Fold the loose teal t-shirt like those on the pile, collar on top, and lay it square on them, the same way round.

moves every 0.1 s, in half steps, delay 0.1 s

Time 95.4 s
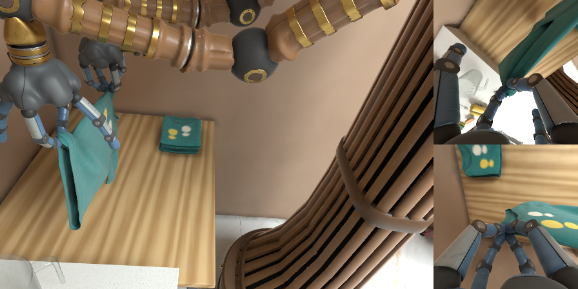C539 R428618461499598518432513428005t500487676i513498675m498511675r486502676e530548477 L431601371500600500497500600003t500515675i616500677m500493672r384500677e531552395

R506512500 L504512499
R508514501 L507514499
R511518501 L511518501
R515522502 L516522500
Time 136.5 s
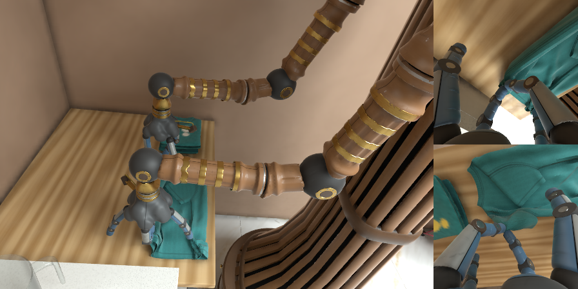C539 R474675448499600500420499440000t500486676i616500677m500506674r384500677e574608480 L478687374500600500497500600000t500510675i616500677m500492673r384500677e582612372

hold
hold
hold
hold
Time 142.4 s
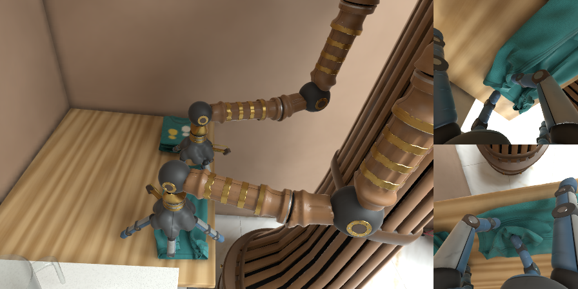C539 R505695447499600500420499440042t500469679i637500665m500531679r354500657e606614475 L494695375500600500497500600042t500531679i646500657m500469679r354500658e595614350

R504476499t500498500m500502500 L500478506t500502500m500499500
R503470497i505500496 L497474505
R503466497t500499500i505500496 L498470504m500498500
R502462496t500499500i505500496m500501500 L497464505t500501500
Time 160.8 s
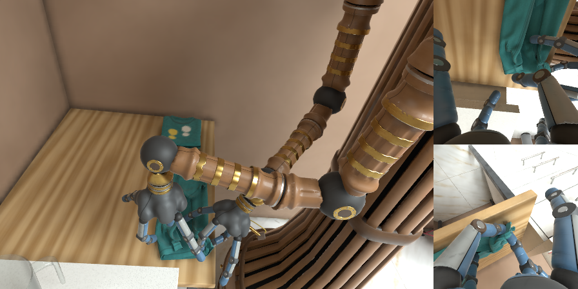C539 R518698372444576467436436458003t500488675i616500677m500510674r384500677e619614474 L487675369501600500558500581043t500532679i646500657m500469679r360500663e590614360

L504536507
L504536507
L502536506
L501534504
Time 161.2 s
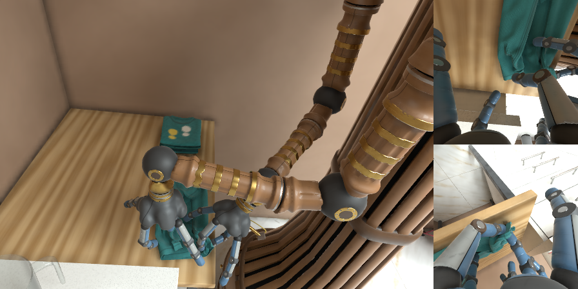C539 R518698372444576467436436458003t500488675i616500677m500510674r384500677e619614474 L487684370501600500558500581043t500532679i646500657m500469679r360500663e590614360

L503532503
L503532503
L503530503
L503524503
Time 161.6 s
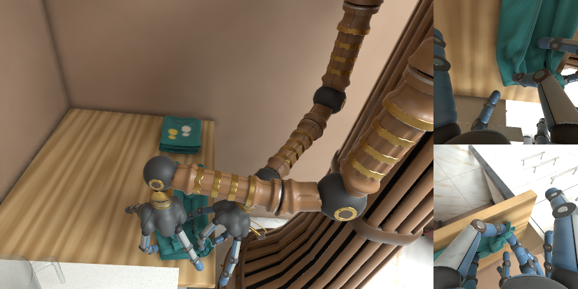C539 R518698372444576467436436458003t500488675i616500677m500510674r384500677e619614474 L487691371501600500558500581043t500532679i646500657m500469679r360500663e590614360

L503512500
hold
hold
hold
L505502503500498503500
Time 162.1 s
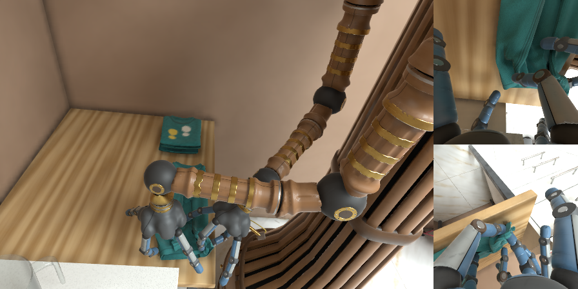C539 R518698372444576467436436458003t500488675i616500677m500510674r384500677e619614474 L487693371501600500558500581043t500532679i646500657m500469679r360500663e590614360

L508506503
L508510503
L505514503
L504518502
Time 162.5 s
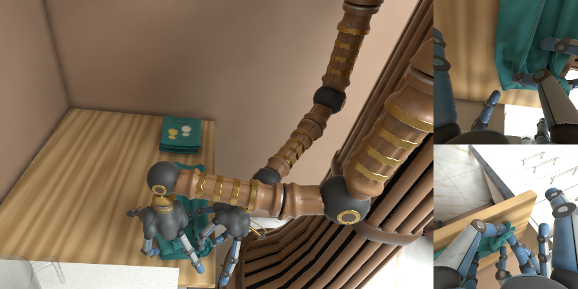C539 R518698372444576467436436458003t500488675i616500677m500510674r384500677e619614474 L488695371500600500558500582043t500532679i646500657m500469679r360500663e591614358

L503518503
L503518503
L501516502
hold
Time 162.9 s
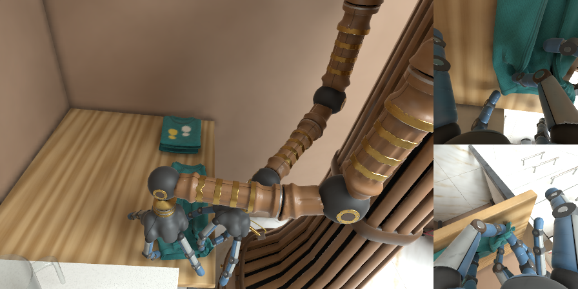C539 R518698372444576467436436458003t500488675i616500677m500510674r384500677e619614474 L488699371500600500558500582043t500532678i646500657m500469679r360500663e591614359

hold
L503500500
Lt500501501
hold
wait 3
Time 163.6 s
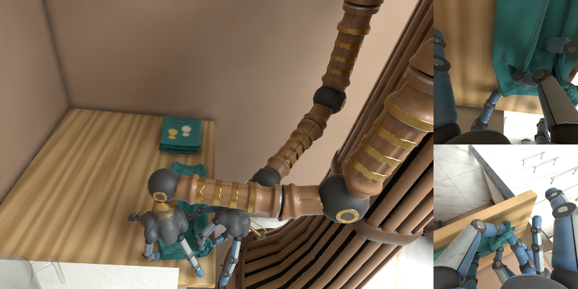C539 R518698372444576467436436458003t500488675i616500677m500510674r384500677e619614474 L488700371500600500557500582043t500531679i646500657m500469679r360500663e591614359

L501502502
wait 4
L503502500t500502501
Lt500499500m500502499r494500495
Lt500495498i497500502m500508497r496500496
Lt500499500i499500500m500502499r495500495
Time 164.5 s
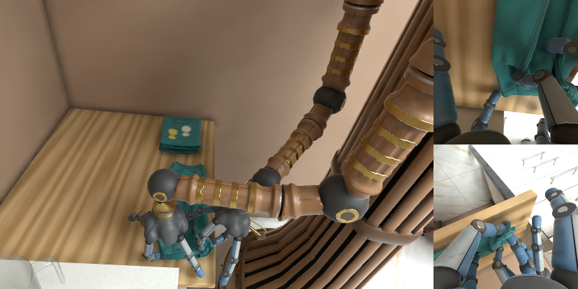C539 R518698372444576467436436458003t500488675i616500677m500510674r384500677e619614474 L488700371500600500558500582041t500530678i646500657m500470679r358500661e591614359

L501502502t500496498i497500502m500507497r499500499
Lt500492497i494500505m500511495r508500506
Lt500490495i493500506m500514493r508500506
L501502502t500493497i492500506r508500506
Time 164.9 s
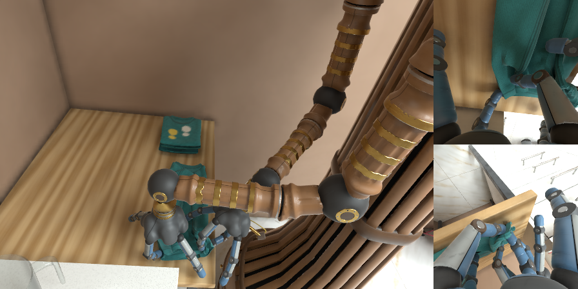C539 R518698372444576467436436458003t500488675i616500677m500510674r384500677e619614474 L488701371500600500558500582024t500523676i641500661m500480674r360500662e591614359

Lt500496499i492500506m500506498r508500506
Li492500505r508500505
L503500500t500498500i492500505r508500505
L503502500t500498500i492500505m500502500r508500505
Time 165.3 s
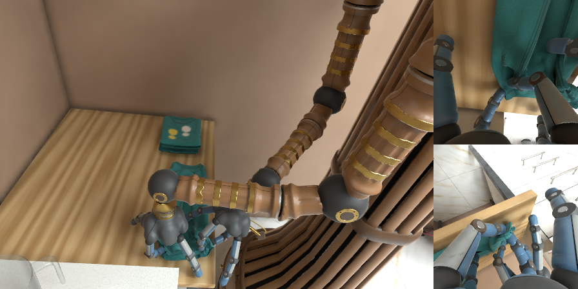C539 R518698372444576467436436458003t500488675i616500677m500510674r384500677e619614474 L488701371500600500558500582010t500518674i631500668m500488671r370500669e591614359

Lt500500501i492500505m500499502r508500505
L501500502t500502502i491500505m500496503r509500505
L500502500t500504503i491500504m500494504r508500504
Li497500502m500494504r502500501
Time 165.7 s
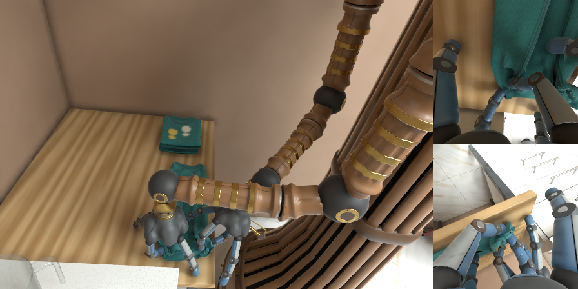C539 R518698372444576467436436458003t500488675i616500677m500510674r384500677e619614474 L488701371500600500558500582011t500517674i621500674m500486673r379500675e590614359

L501504502t500505503i504500498m500495503r495500498
Lt500501502i508500496m500501500r492500496
Lt500500501i503500499m500505498r498500499
Lt500497499i498500501m500510495r502500501
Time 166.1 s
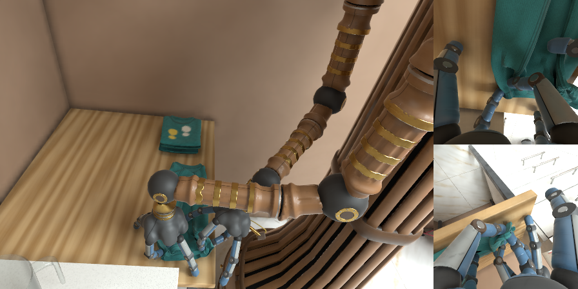C539 R518698372444576467436436458003t500488675i616500677m500510674r384500677e619614473 L488701371500600500558500582015t500517675i624500673m500482676r376500673e590614359

Lt500496498i494500503m500511494r505500502
Lt500496499r505500502
Li495500502r505500502
Lr504500502
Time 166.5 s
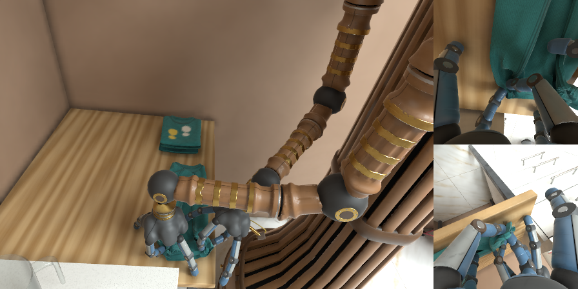C539 R518698372444576467436436458003t500488675i616500677m500510674r384500677e619614474 L488702371500600500558500582002t500513673i618500676m500491672r382500676e590614359

Lt500498499
Lm500504498
Li499500501
L502504499
hold
Lt500498500
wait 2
Lm500505498
Lt500498499
hold
Lt500497499m500505497
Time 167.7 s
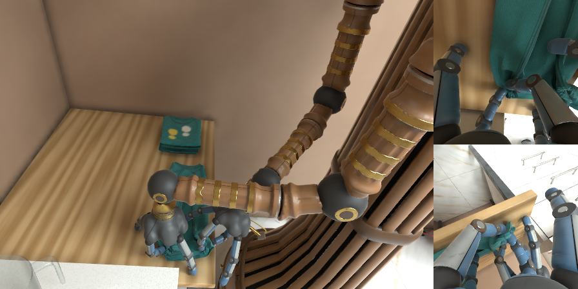C539 R518698372444576467436436458003t500488675i616500677m500510674r384500677e619614473 L488702371500600500558500582001t500512674i616500677m500491673r384500677e590614360

hold
L504504499
Lm500506497
hold
R501498502500502500500 L502496499
R498496504499506498500 L502478499499500498500
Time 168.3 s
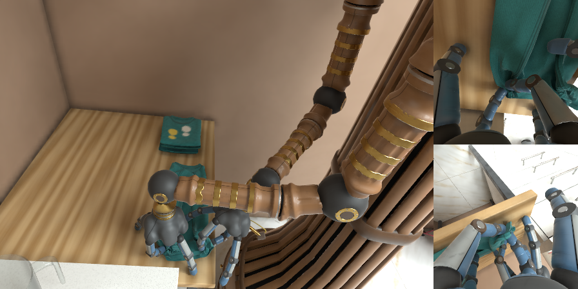C539 R518698372444576468436436459003t500488675i616500677m500510674r384500677e619614473 L488701371500600500558500582001t500512674i616500677m500491673r384500677e590614359

R498486507499508498500 L500464503t500496499
R499470508499506498500 L499458508499500498500t500496498
R502460511500504497500 L499458511m500506496
R502458514500504497500 L499458514499500498500t500496498m500507496
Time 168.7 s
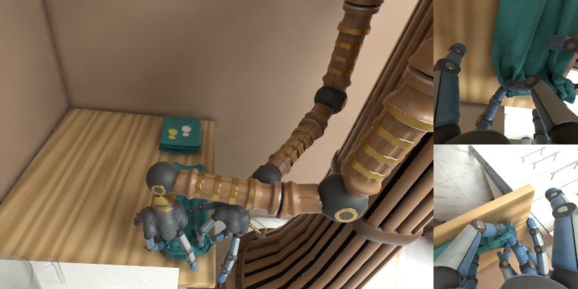C539 R518692374444577470432437462003t500488675i616500677m500510674r384500677e621614474 L487693372500600499558500582001t500512674i616500677m500491673r384500677e590614360

R500460516499506498500 L499460517
R500462518499506498500 L499460520499500498500
R500462521499506498500 L500462521
R500462524499506498500 L500462524499502498500
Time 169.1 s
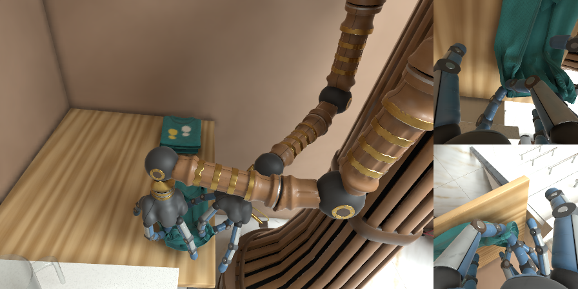C539 R518684378444578471430437466003t500488675i616500677m500510674r384500677e626613475 L487684376501600499558500582000t500512675i616500677m500491673r384500677e589614362

R501464526500506500500 L498464528
R499466530500506500500 L498464531499500498500
R499466533499506498500 L499466533
R501468534500504497500 L498468534499500498500
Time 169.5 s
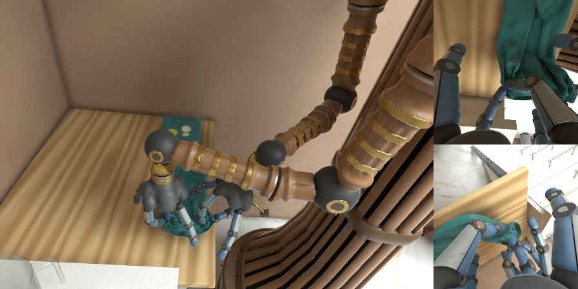C539 R517676384444578473428438469003t500488675i616500677m500510673r384500677e631613476 L486677382502600498558500581000t500512675i616500677m500492673r384500677e587613366

R499470535500504497500 L498470537499500498500
R498472537499506498500 L499472538
R500474537499506498500t500505498 L497474540499500498500
R500476540500506500500 L499474541499502498500
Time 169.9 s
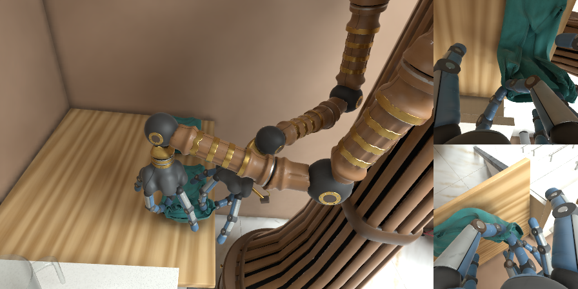C539 R517670392445579474426439472003t500488675i616500677m500510673r384500677e636612477 L485671390503600497558500581000t500512675i616500677m500492673r384500677e585612371

R500478543500506500500 L497476542
R499478544499506498500m500492496 L499478544499500498500
R499480544500504497500 L500482545e487490540
R498484547500506497500t500505497 L498484547499500498500
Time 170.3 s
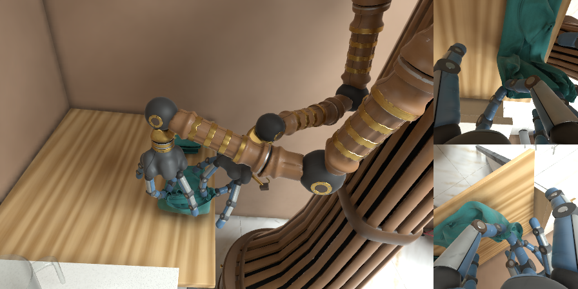C539 R517666401445580476424440475003t500488675i616500677m501510674r384500677e641610478 L485666400504600497558500581000t500512675i616500677m500492673r384500677e582611378

R500486545499506498500m499491495 L500486548
R501488547499506498500 L498486547
R501490547502506499500 L500488548
R501494547502506499500t500506497 L501492550499502498500
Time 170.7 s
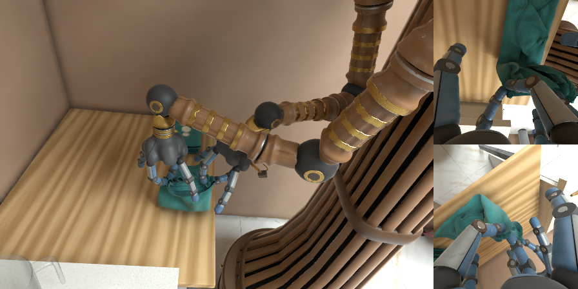C539 R516663412445581478422441479003t500488675i616500677m501510674r384500677e646609479 L484664411505600496559500581000t500512675i616500677m500492673r384500677e580609385

R498494547499506498500 L501496547
R498496547497506497500 L500496548
R500500548500506497500 L500498548500500500500
R500502548500508497500 L500500548
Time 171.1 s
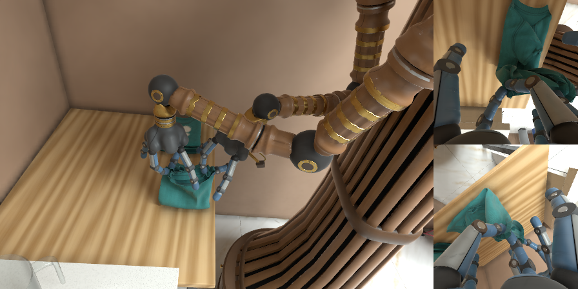C539 R516663422446582479420443483003t500488676i616500677m501510674r384500677e649608479 L484663421506600495559501581000t500512675i616500677m500492673r384500677e578607391

R498504547499508496500 L501504547499502498500
R500504545499508496500 L501506547
R501504534500506497500 L501504534
L500500516
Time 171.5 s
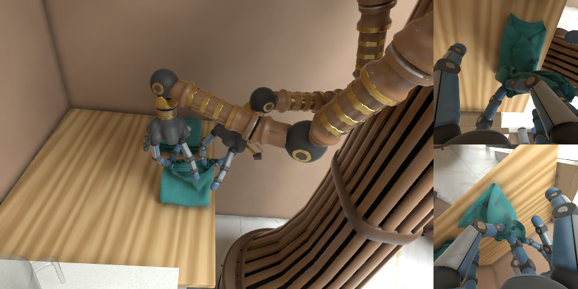C539 R515664432447583481418445488003t500488676i616500677m501510674r384500677e651607479 L484665431507600494560501580000t500512675i616500677m500492673r384500677e576605397

R503500500
hold
hold
hold
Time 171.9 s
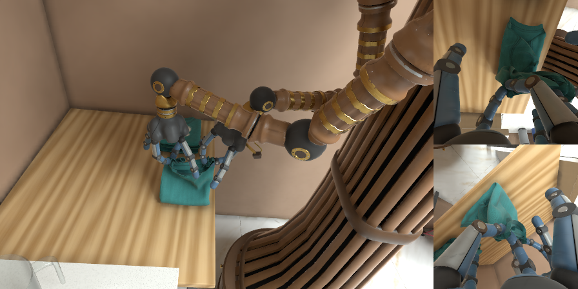C539 R516664432447583482418445488003t500488676i616500677m501510674r384500677e651607479 L484665431507600494560501580000t500512675i616500677m500492673r384500677e576604397

hold
R502500499 L502500496
hold
hold
hold
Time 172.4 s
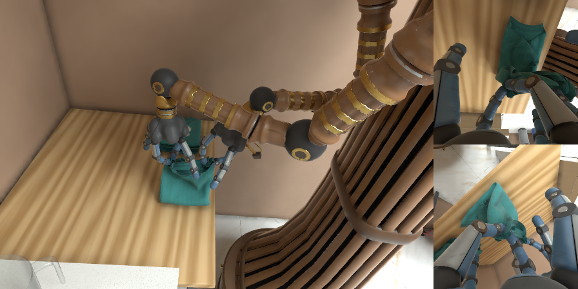C539 R516664432447583482418445488003t500488676i616500677m501510674r384500677e651607479 L484665431507600494560501580000t500512675i616500677m500492673r384500677e576605397

R500504516499502498500 L500500518499500498500
R501508534497504497500 L500502540499500496500
R500512543497506497500 L500506545
R500514543499506496500 L500512543
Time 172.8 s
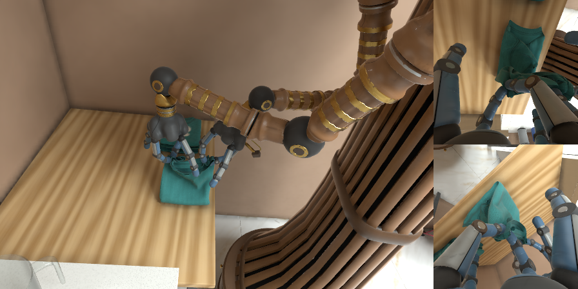C539 R515665437448583482416446490003t500488676i616500677m501510674r384500677e652606479 L483665436509599494560500580000t500512675i616500677m500492673r384500677e573602402

R500518540499508496500 L500516540500500500500
R500518537500508497500 L500518537500502500500
R501520534500506497500 L501520534
R501522531499506496500 L499522533500500500500
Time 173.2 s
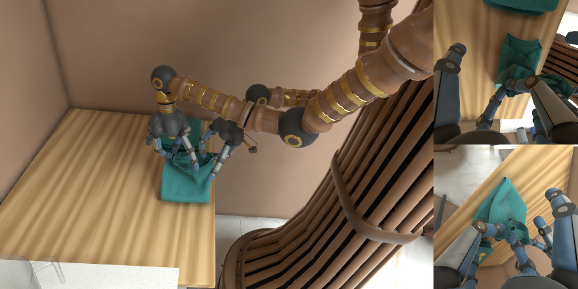C539 R515670446450585483415448495003t500488676i616500677m501510674r384500677e653606479 L483670445509599493560500580000t500512675i616500677m500492673r384500677e571599406

R499524530499508496500m499491495 L501524531499500498500
R498526528500508497500 L499524530
R500528527500508497500 L501526526e490486522
R501528523499508496500 L501526523500502500500
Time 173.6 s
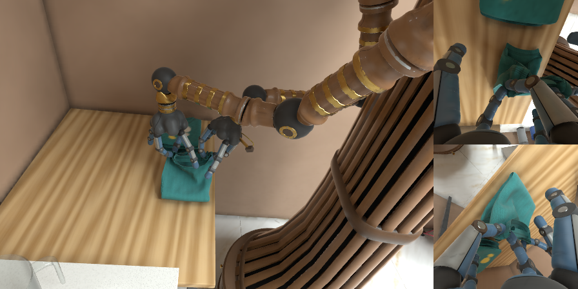C539 R515676453451586485413451500003t500488676i616500677m501510674r384500677e652607478 L483676452510599492560500580000t500512675i616500677m500492673r384500677e568596411

R502528520499506496500m499491495 L503528521
R500530518499506496500 L500530518500500500500
R500530516499508496500 L500530516500500500500
R502530514500508497500t500507496 L501530513
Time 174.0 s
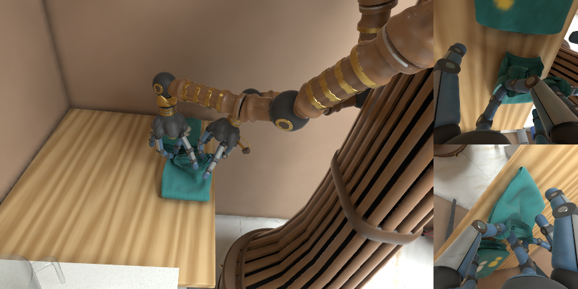C539 R515682458453587487412454505003t500488676i616500677m501510674r384500677e650607478 L483682457511599491561500579000t500512675i616500677m500492673r384500677e564593414

R502532511500506497500 L501532510502502499500
R502532506499506496500 L502532506
R503532503499508496500 L501532504500500500500
R501530502499508498500 L503530503500500500500
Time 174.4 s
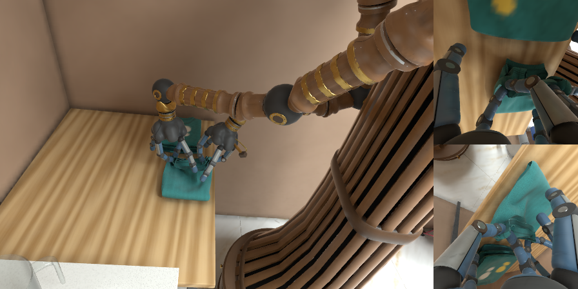C539 R515690460455589488411456511003t500488676i616500677m501510674r384500677e648608477 L483690459513599491562500579000t500512675i616500677m500492673r384500677e560590416

R500520500 L502518499
hold
hold
hold
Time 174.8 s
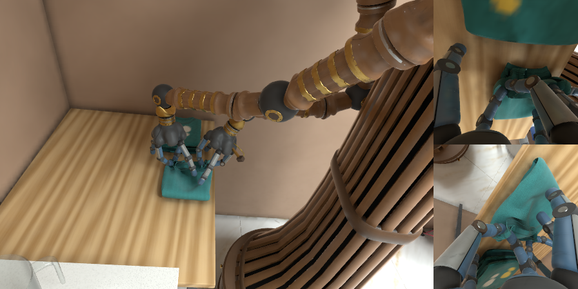C539 R514694461455589489411457513003t500488676i616500677m501510674r384500677e648608477 L483693460513599490562500579000t500512675i616500677m500492673r384500677e558589416

R499502498 L502502499
R494504500 L499506498
R493506501500500497500 L497506500
R496506501 L497504500
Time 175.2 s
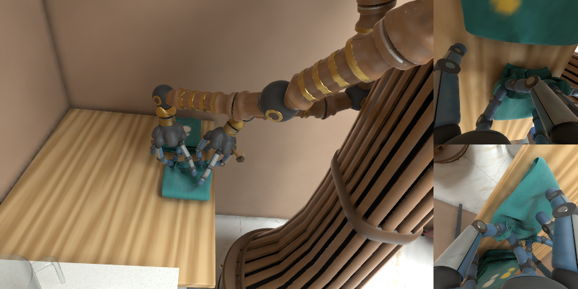C539 R514694461456589489411457513003t500488676i616500677m501510674r384500677e646609477 L482694460513599490562500579000t500511675i616500677m500492673r384500677e557588416

R497502500
L502500499
hold
R503500497
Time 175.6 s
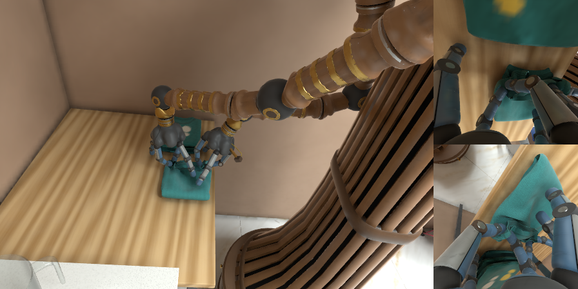C539 R513695461457589489410458513003t500488676i616500677m501510674r384500677e645609477 L482695460513599490562500579000t500512675i616500677m500492673r384500677e556588416

hold
Rt500506497m499492496 L500498497498502501500
Rt500503498i508500496m499496498r493500497 Lt500498499i508500496m500503498r492500496
Rt500497501i517500491m499504502r480500489 Lt500505502i517500491m500494503r483500491
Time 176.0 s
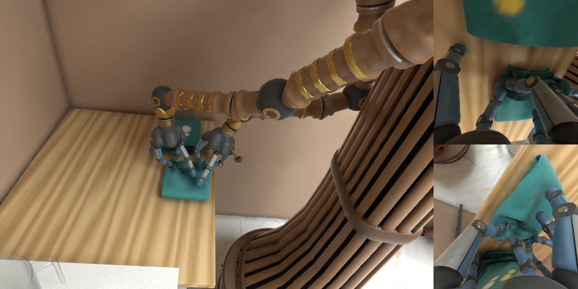C539 R513695461457589489410458513003t500488676i616500677m501510675r384500677e645609477 L482695460512599490562500578000t500512675i616500677m500492673r384500677e556588416

Rt500491503i523500486m499511504 L503498497t500510504i521500487m500487505r478500487
Rt500491503m499513504r481500487 Lt500511504i518500488m500486505r481500487
R502498499i514500490r486500489 Lt500506502i514500489m500491503r486500489
Rt500498500i509500493m500504501 Li510500492r491500492
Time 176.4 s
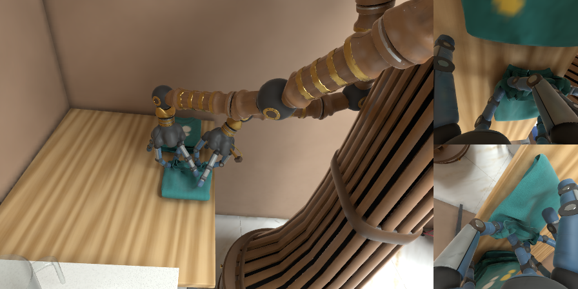C539 R513695461457589489410458513022t500479679i638500664m500520678r361500664e645609477 L482695460512599490562501578022t500522679i638500664m500480678r361500663e556588416

hold
Rt500498500m500502500 Lt500503500m500497500
Rt500497500i502500498
Rm500502500
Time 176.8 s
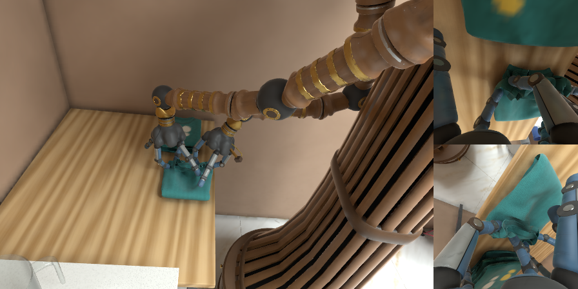C539 R513695461457589489410458513026t500477679i643500660m500523679r354500658e645609477 L482695460512599490562501578027t500523679i646500657m500477678r354500657e556588416

hold
Rt500497500m500503500 Lt500503500m500497500
Rt500497500m500503500
Rt500497500m500503500
hold
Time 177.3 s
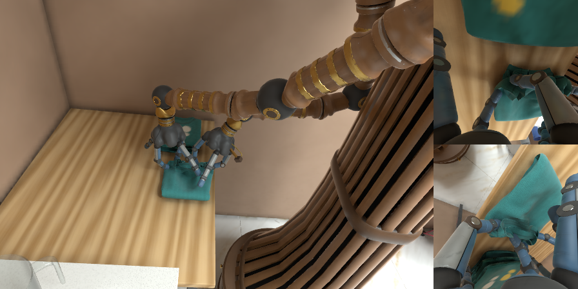C539 R513695461457589489410458513035t500473679i643500660m500527679r354500658e645609477 L482695460512599490562501578034t500527679i646500657m500473678r354500657e556588416

R502496499m500502500 L502496499t500501500m500498500
R502492499t500499500m500501500 L502492499
R503486497t500498500m500501500 L502486499t500502500
R504478499m500501500 L500478497t500501500
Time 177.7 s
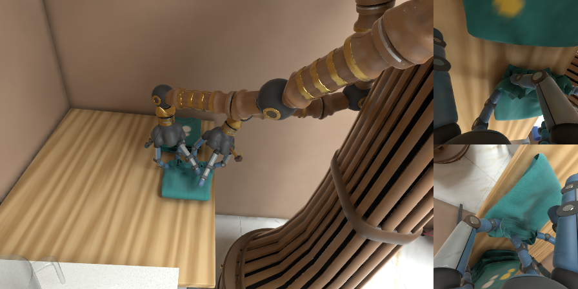C539 R513694461457589489410458513037t500472679i643500660m500528679r354500658e646609477 L482694460512599490562501578037t500528679i646500657m500472678r354500657e557588416

R506470498m500502500 L499468498t500502500m500498500
R506464498t500499500 L499464498t500501500
R506462498t500499500 L499462498t500501500
R506462498m500501500 L497462497t500501500
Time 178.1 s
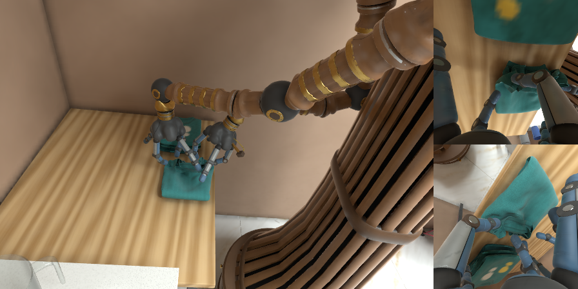C539 R514686461456589489410458513041t500470679i643500660m500530679r354500658e648608477 L481687460512599490562500578040t500530679i646500657m500470678r354500657e560589416

R506466498 L495464497500498500500
R506468498503498497500 L495466494503498500500
R507470496505494496500 L494466490504496502500
R508472493506492495500 L488468484504494505500
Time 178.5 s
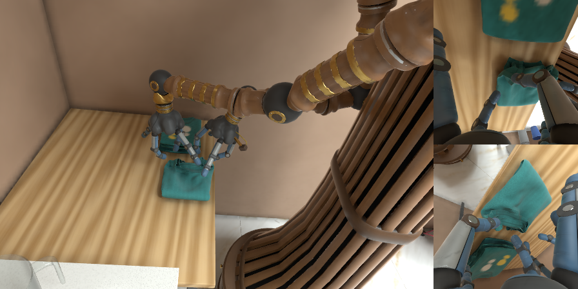C539 R515680461458590490409459511042t500470679i643500660m500531679r354500658e649608477 L479679459511599492561500579041t500531679i646500657m500470678r354500657e562591416

R509472492506494495500t500499500m500501500 L485468476504494505500m500499500
R508472491506494495500 L481468469505496503500
R508474488506494495500 L477468464505496503500
R509476486506494495500 L474468461504496505500
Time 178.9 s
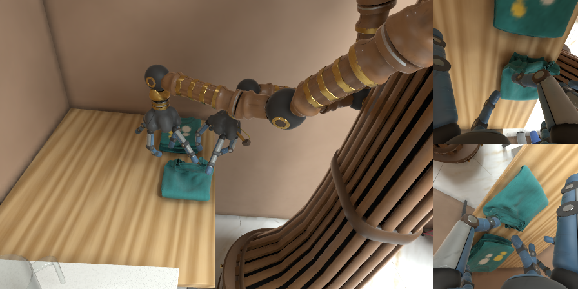C539 R517674459462592492407462504043t500469679i643500660m500531679r354500658e647608477 L475672454508600496558498582042t500531679i646500657m500469678r354500657e563593413

R509474486506494495500 L473466457504496505500
R511474485506494495500 L472466453504494502500
R511478485505494493500 L472470456504496502500e492498497
R508486491 L483480472503498503500
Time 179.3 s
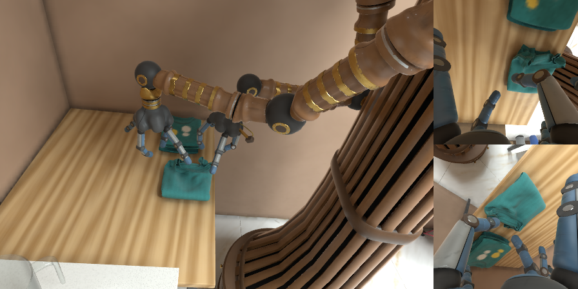C539 R519669457466594494406466499043t500469679i643500660m500532679r354500658e646609478 L468665445506600500555497583042t500531679i646500657m500469678r354500657e562594410

R502494496502498499500
R502498499
hold
Rt500498500m500502500 L500498494
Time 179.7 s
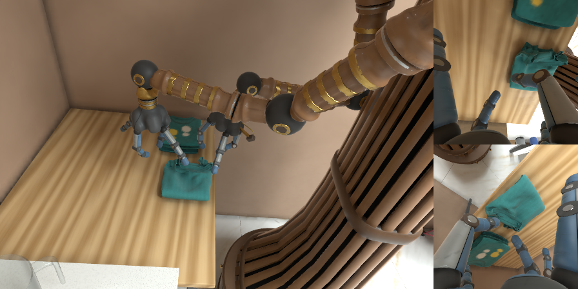C539 R519668457467594494406467498043t500469679i643500660m500532679r354500658e645609478 L467665444505600500555497583042t500531679i646500657m500469678r354500657e563595410

R500500494 L494494468
R499500493502500499500t500497500m500503500 L487490442
R499500493503500497500 L483490432500502503500
R498502491t500497500m500503500 L484490434
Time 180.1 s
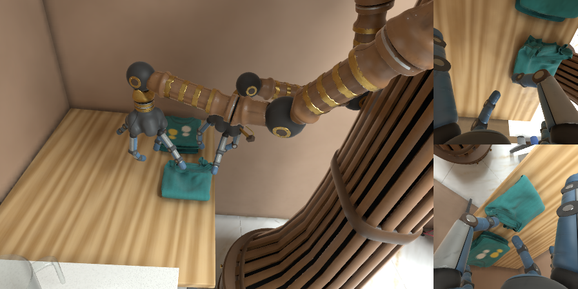C539 R519668456468594495405468497049t500466679i643500660m500534679r354500658e644609478 L464663434504600500556498583042t500531679i646500657m500469678r354500657e562596406

R499504490502502499500 L487490437
R498504491503502497500t500497500m500503500 L487490440500500503500
R498504491503500497500m500503500 L488490441
R495504488503500495500t500498500m500503500 L488492441500502503500
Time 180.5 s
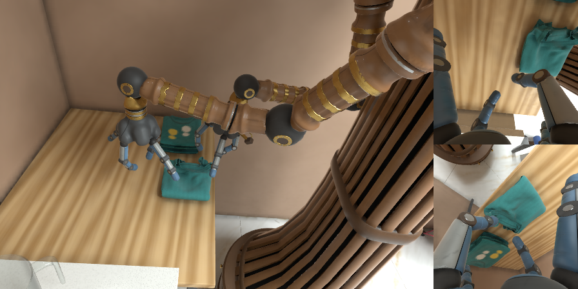C539 R518670454469595497405469497055t500463679i643500660m500537679r354500658e642610478 L461661421502600500556499583042t500531679i646500657m500469678r354500657e562599401

R492506485503500492500t500496500m500504500 L491492444
R488508484505500490500t500497500 L492494446498502501500
R484510482506500489500t500495500m500505500 L493494450
R480512480506502489500t500498500m500503500 L496494450500500503500
